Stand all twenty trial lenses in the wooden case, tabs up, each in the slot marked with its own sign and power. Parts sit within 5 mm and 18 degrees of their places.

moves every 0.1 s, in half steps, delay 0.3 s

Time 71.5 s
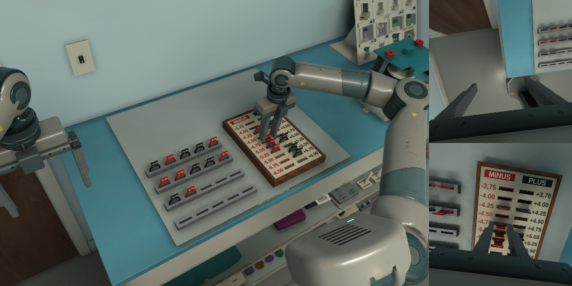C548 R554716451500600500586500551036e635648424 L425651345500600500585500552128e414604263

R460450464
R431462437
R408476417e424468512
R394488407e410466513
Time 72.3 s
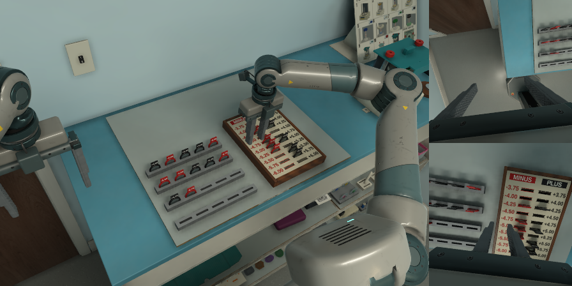C548 R536707436500600500586500551036e621640426 L425651345500600500585500552128e414604263

R387506396e376478498
R388506398e374480492
R386508399e371486487
R391510403e373490482
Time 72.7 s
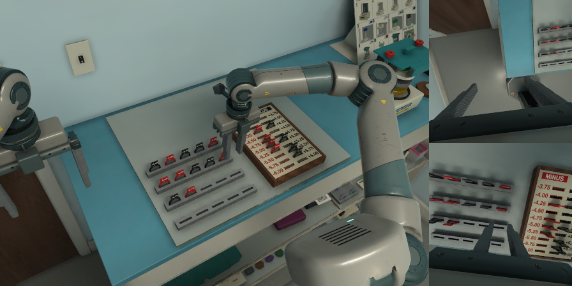C548 R518707420501600500586499551036e602636427 L425651345500600500585500552128e414604263

R402510411
R419508424
R438506441
R459504460
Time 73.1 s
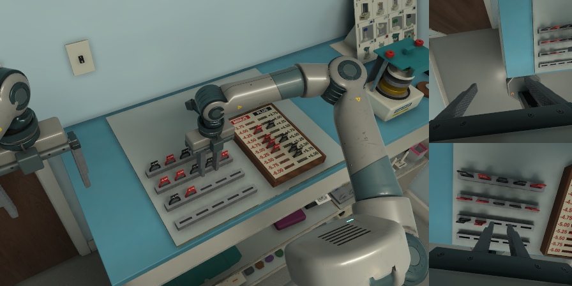C548 R500709405501600500586499551036e582634424 L424651345500600500585500552128e414604263

R478502477
hold
hold
hold
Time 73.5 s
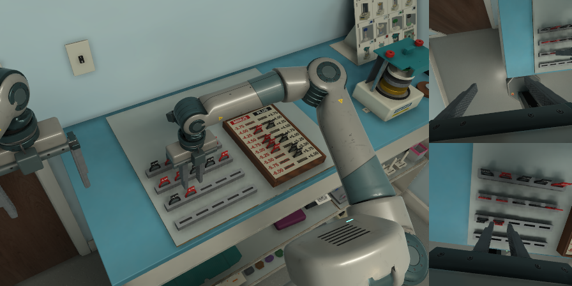C548 R491710397501600500586500551036e572634422 L424651345500600500585500552128e414604263

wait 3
R504500501
hold
hold
R504498501
hold
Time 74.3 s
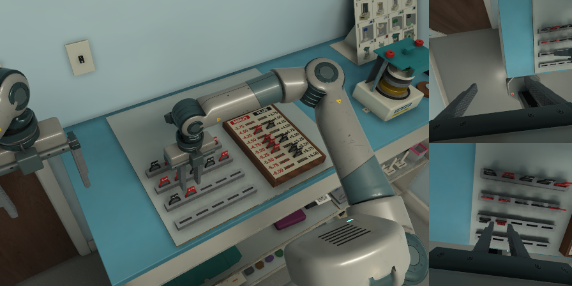C548 R491710397500600500586500551036e572634422 L424651345500600500585500552128e414604263

hold
R504516499
R504534499
R504542499
R504538499
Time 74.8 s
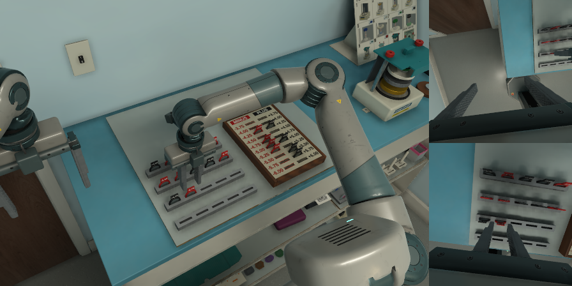C548 R491712397500600500586500551036e572634422 L424651345500600500585500552128e414604263

hold
hold
hold
hold
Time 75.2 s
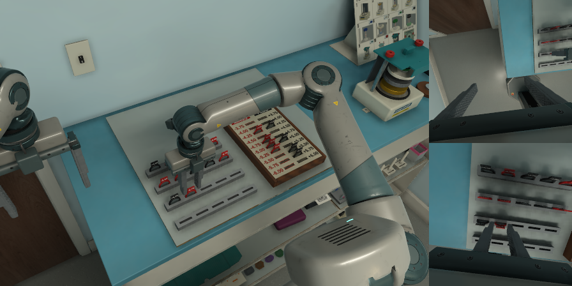C548 R491717397500600500586500551036e571638423 L424651345500600500585500552128e414604263

R502500499500502500464
hold
hold
hold
R502486499
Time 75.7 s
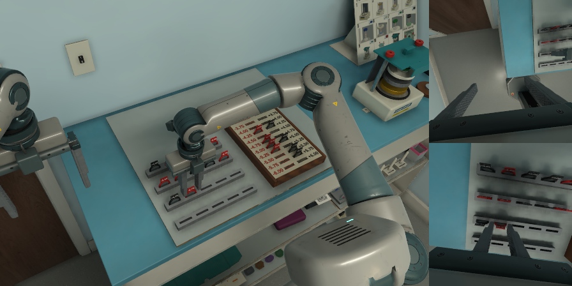C548 R491718397500600500586500551023e571638423 L424651345500600500585500552128e414604263

R504464499e504478493
R512442511
R526428532
R544430562
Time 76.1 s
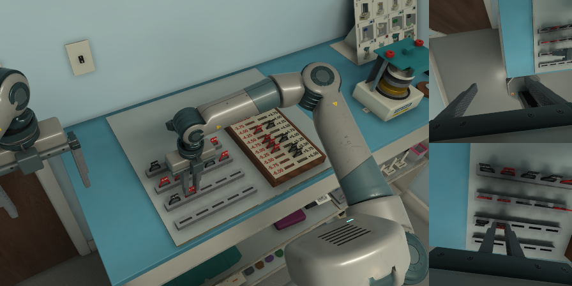C548 R491715397500600500586500550023e571637423 L424651345500600500585500552128e414604263

R560440588
R572454608e589498517
R581466617e591504516
R585474621502500499500e588510515
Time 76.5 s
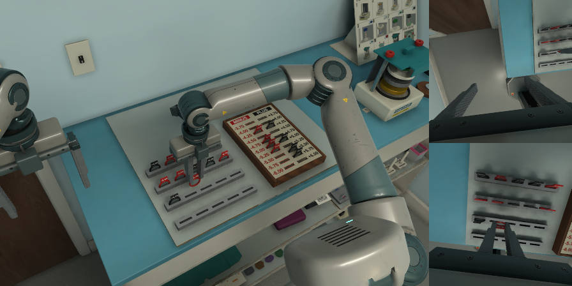C548 R496705405500600500586500550023e580633423 L424651345500600500585500552128e414604263

R585480621e583516512
R585484623e578518510
R586488625e571520508
R586490625e564520506
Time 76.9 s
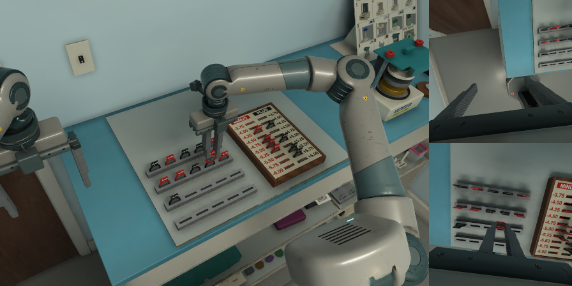C548 R509701424500600499586500550023e594634426 L424651345500600500585500552128e414604263

R586494625e556522506
R585496623e549522504
R585498623e541522504
R581500617e534520502
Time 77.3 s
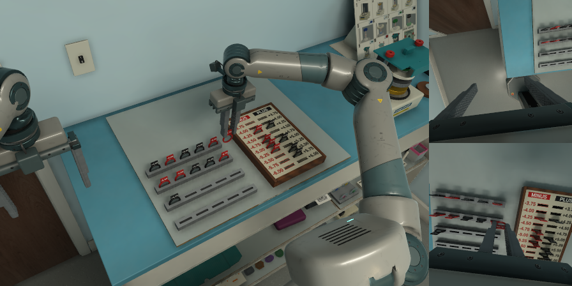C548 R522699444500600499586500550023e606637427 L425651345500600500585500552128e414604263

R574502607
R563504590
R549504571
R533504546
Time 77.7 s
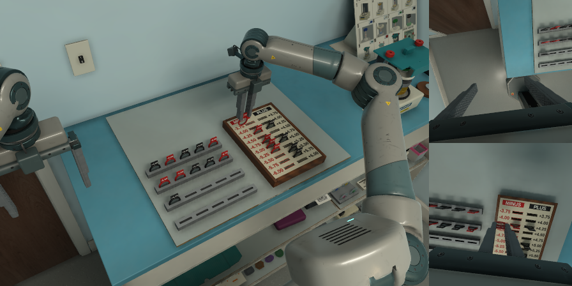C548 R535699463500600499586501551023e613640427 L425651345500600500585500552128e414604263

R520502523
R509500510
hold
hold
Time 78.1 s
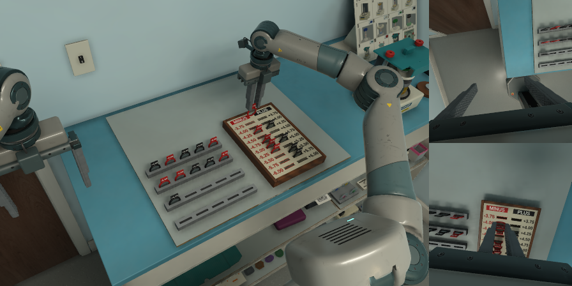C548 R542700472500600500586500550023e614642428 L425651345500600500585500552128e414604263

hold
hold
hold
R499498496
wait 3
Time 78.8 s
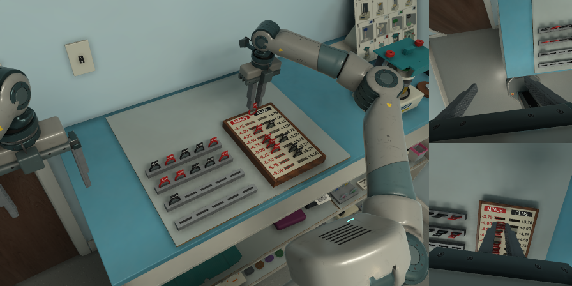C548 R542700473500600500586500550023e614642428 L425651345500600500585500552128e414604263

hold
R499522498
R499544498
R499556498
R499554498
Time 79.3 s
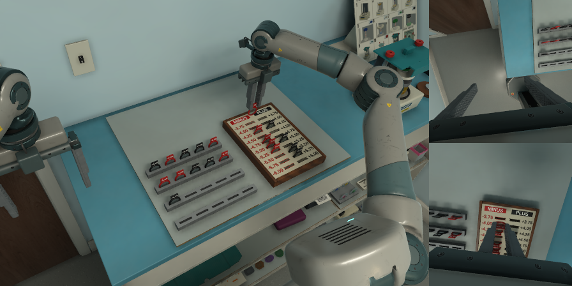C548 R542701473500600500586500550023e614642428 L425651345500600500585500552128e414604263

R501546498501498502500
R501542498
R501534498
R501530498500500500500
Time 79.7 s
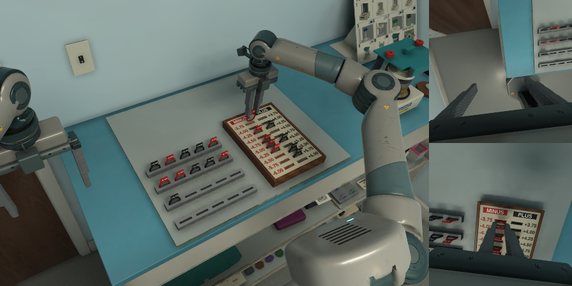C548 R541710473500600500586500551023e615647429 L425651345500600500585500552128e414604263

R501520498
hold
hold
hold
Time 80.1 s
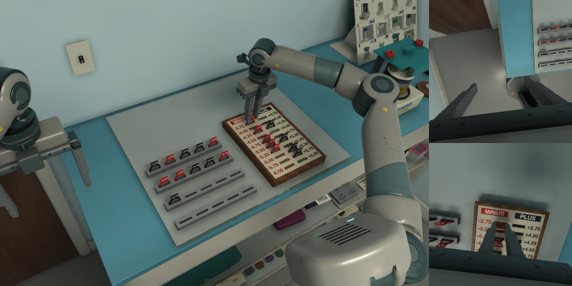C548 R542715473500600500586500551023e615650429 L425651345500600500585500552128e414604263

hold
R501500498500500500513
hold
hold
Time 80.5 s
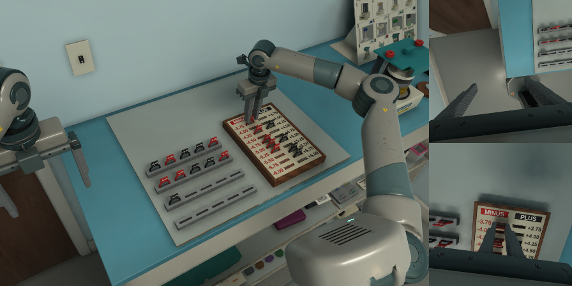C548 R542716473500600500586500551023e616650429 L425651345500600500585500552128e414604263

hold
R499492498
R499474498
R496454495e486474496
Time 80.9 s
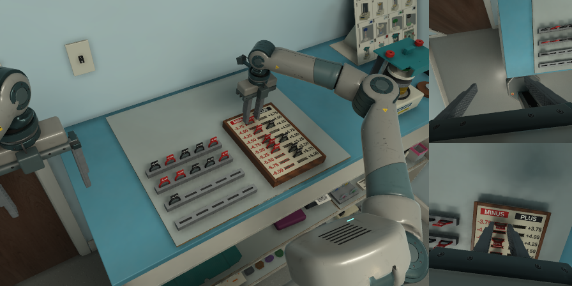C548 R542716473500600500586500551036e616650429 L425651345500600500585500552128e414604263

R481448470
R459456441
R440470414
R425482395
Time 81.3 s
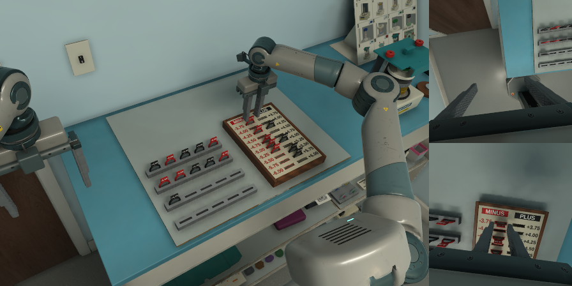C548 R541711472500600500586500551036e615647429 L425651345500600500585500552128e414604263

R417490385
R414494382e441478499
R416498381
R416498381
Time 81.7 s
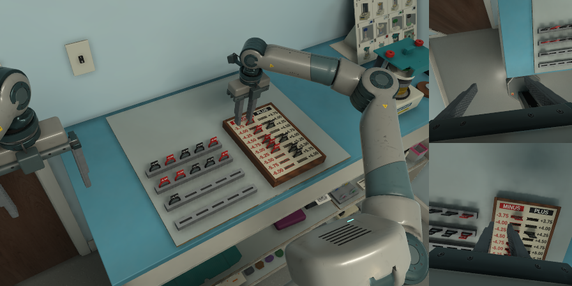C548 R528707455500600501586499551036e610643428 L425651345500600500585500552128e414604263

R415502379
R415502379e419484493
R415504379e415484490
R416502381e408484486
